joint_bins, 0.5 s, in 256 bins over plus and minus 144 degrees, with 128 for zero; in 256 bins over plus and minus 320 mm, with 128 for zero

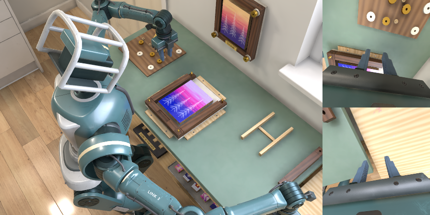R joints 84 55 -83 60 -94 91 -12, 543 -466 80, -1 1 -100, 29 -96 -1, 44. L joints 85 77 -78 121 93 -96 -22, 366 332 128, -1 -1 -100, 92 40 -1, 32. Torso joints 349. Base. Camera 158 -764 1261, 8 58 -81, 97 -24 -7

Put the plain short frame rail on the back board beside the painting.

128 125 128 120 128 128 136 103 128 128 128 128 128 128 128 75 128 128 128 128
